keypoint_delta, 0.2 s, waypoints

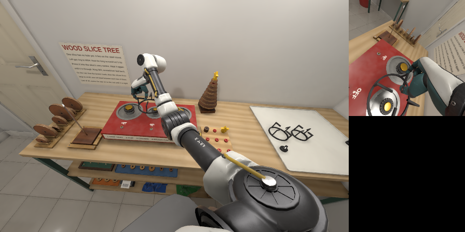R -180 420 567, 0 100 0, -100 0 6, 23, tips 15 21 124, 15 73 125, 7 44 63, -10 42 56, -22 41 51. Base. Head -36 41. Camera 611, 3 70 71, 100 -4 0

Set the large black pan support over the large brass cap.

R501499500484500500514500498t502530491i504471491m500500500r500499500l500500500 B529533505
